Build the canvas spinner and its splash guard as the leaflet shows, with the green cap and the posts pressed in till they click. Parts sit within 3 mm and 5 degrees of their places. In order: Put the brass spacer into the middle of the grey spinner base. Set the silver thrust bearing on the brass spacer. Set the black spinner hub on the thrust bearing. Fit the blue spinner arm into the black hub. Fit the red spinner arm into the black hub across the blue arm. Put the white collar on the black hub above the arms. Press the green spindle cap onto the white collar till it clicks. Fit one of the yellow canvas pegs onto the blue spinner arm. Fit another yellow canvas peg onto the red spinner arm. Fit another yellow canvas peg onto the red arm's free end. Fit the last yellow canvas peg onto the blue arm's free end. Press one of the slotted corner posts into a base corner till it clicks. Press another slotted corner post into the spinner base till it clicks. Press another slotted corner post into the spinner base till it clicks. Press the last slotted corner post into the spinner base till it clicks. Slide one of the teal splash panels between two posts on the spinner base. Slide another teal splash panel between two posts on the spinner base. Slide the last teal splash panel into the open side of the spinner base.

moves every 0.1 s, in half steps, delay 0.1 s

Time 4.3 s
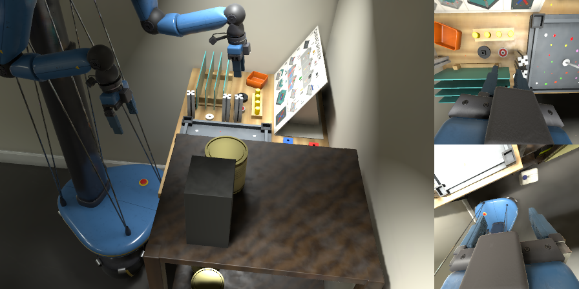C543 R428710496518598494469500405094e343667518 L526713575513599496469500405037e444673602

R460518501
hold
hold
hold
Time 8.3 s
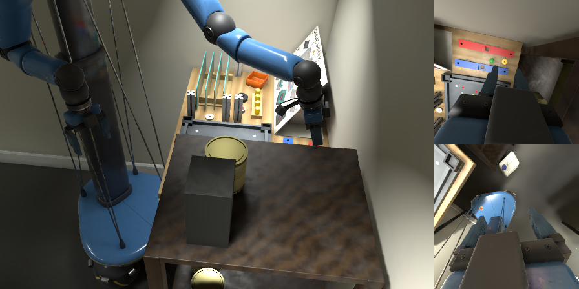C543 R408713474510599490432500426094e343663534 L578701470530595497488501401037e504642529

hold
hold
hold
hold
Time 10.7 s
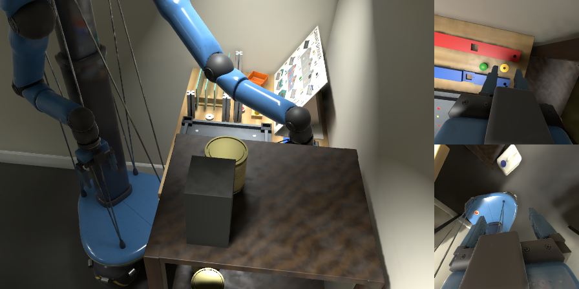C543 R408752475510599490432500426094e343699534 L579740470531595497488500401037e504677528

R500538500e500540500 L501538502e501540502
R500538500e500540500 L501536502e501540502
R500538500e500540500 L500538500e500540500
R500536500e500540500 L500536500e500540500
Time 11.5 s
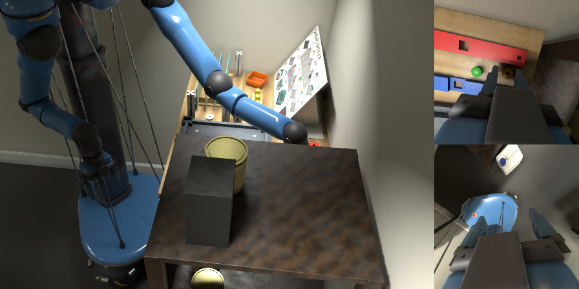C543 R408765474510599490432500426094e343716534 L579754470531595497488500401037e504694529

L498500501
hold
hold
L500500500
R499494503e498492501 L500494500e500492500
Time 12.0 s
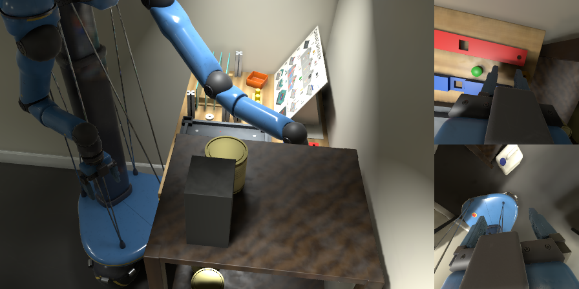C543 R408765474510599490432500426094e343716534 L579754470531595497488500401037e504694529

R499482503e498482501 L500482500e500482500
R500472500e500472500 L500472500e500470500
R500464500e502464499 L500462500e500462500
R500454500e500460500 L500454500e500460500
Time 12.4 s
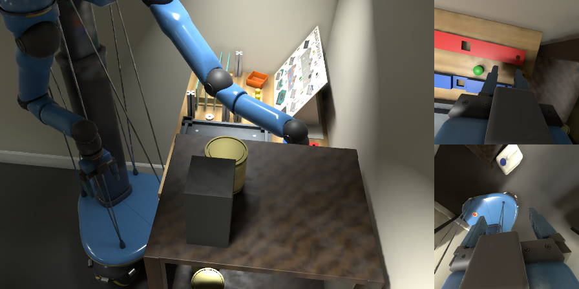C543 R408762475511599490432500426094e343712534 L579750470531595497488500401037e504691528

R500448500e502460499 L498450501e501460502
R500452500e502460499 L498452501e501460502
R500458500e500460500 L500456500e500460500
R500462500e500460500 L500462500e500460500
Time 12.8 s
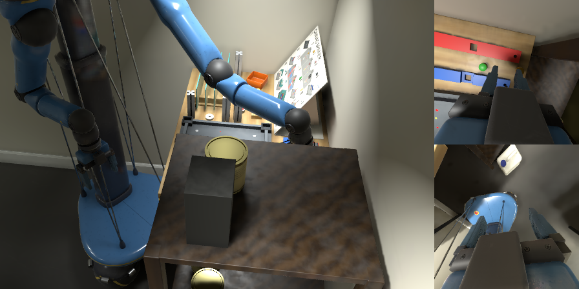C543 R408751475510599490432500426094e343703534 L578739470531595497488500401037e504682529

R500462500e500460500 L500462500e500460500
R500460500e500460500 L501460502e500460500
R500460500e500460500 L501460502e500460500
R500460500e500460500 L500460500e500460500
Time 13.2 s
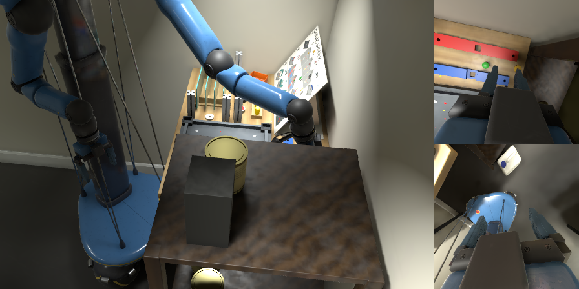C543 R408742475510599490432500426094e343694534 L579731470531595497488500401037e504673529

R500462500e500460500 L500464500e500460500
R500462500e500460500 L500462500e500460500
R500462500e500460500 L500460500e500460500
R500458500e500460500 L500458500e500460500
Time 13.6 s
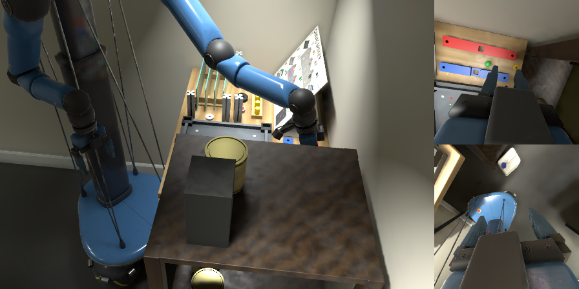C543 R408733475510599490432500426094e343685534 L579722470531595497488500401037e504664529

R498460501e500460500 L498460501e500460500
R498460501e500460500 L498460501e500460500
R500462500e500460500 L500460500e500460500
R500460500e500460500 L500460500e500460500
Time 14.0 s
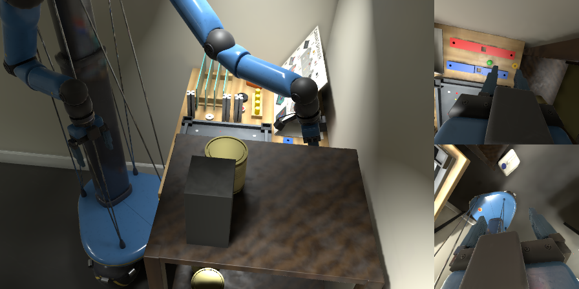C543 R408724475510599490432500426094e343676534 L579713470531595497488501401037e504655529

R500464500e498460501 L500466500e500460500
R500474500e498460501 L500476500e500460500
R500486500e498476501 L500486500e500476500
hold
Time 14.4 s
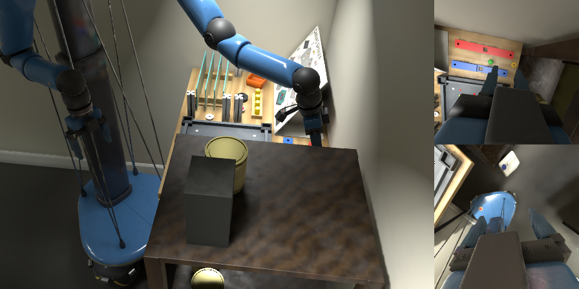C543 R408717475511599490432500426094e343668534 L579706470531595497488500401037e504646528

hold
hold
hold
L494490516
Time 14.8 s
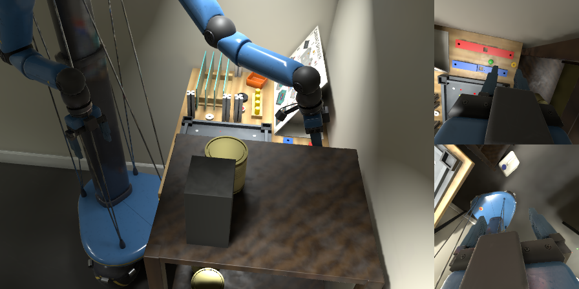C543 R408716475510599490432500426094e343667534 L579705470531595497488500401037e504645528

L485484535499502503500
L471488558500506504500
L462496578501508506500
L458506590501510506500
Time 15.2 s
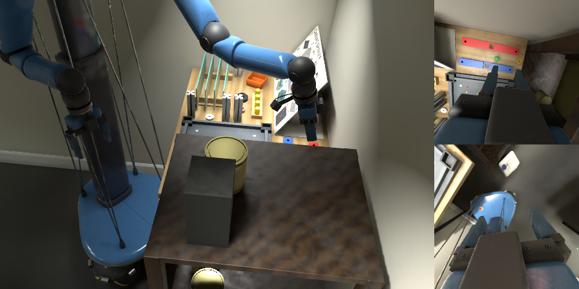C543 R408716474510599490432500426094e343667534 L574703479529596496485500401037e500653535

L455510593501512508500
L454514594503512507500
R500500500 L455516593503512507500
L455516593503512507500
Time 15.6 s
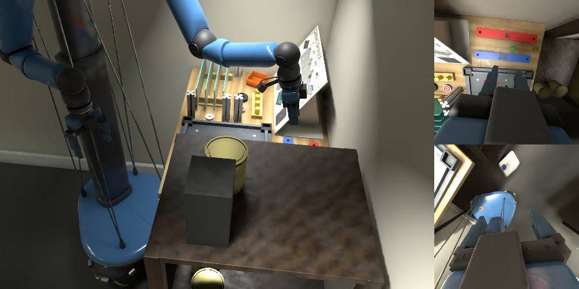C543 R408716475510599490432500426094e343667534 L564705500523597494476500403037e491667549

L456516595503512507500
L456520595503512507500
L455520593502512510500
L455522593503512507500
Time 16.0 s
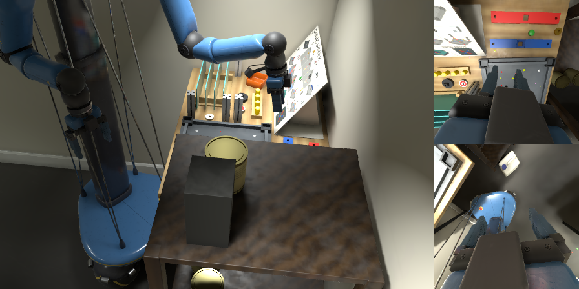C543 R408716475510599490432500426094e343667534 L555709521517598494467500405037e481675562

L458524590502510506500
L466528573502506506500
L477526552
L487516525
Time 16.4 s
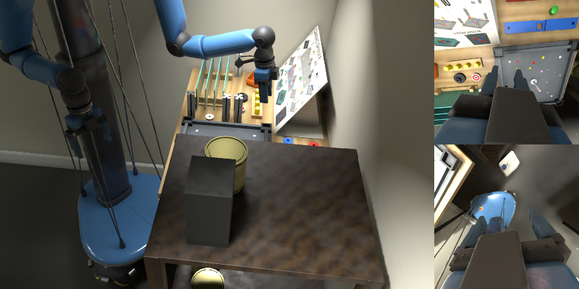C543 R408716475510599490432500426094e343667534 L547715539513599494461499408037e470679572

hold
hold
B499500499
B499499492
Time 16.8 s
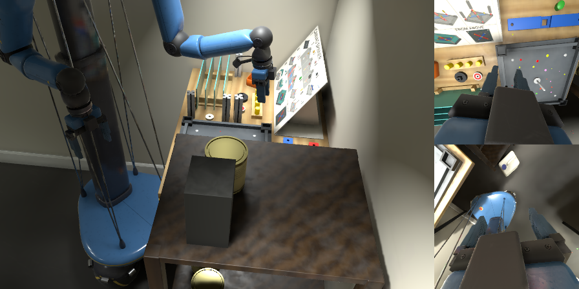C543 R408716475510599490432500426094e343667534 L546716541513599494462500408037e467680574

B499496477
B499493461
B498491448
B497490439
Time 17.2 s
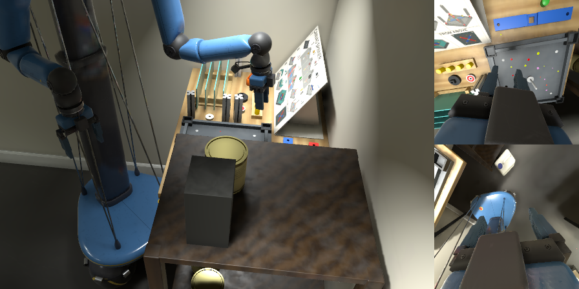C543 R399716474509599489426500433094e340667537 L543716527512599493454499411037e467680568

B497489433
B497489432
B497490436
B497491444
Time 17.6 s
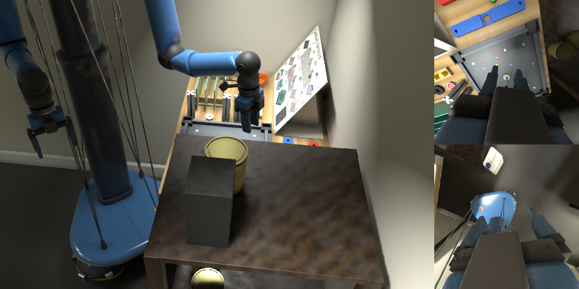C543 R378716473507599488414500449094e334667547 L529716496511599491437500423037e464680553

B498493455
L501500501 B499495469
B499498485
hold
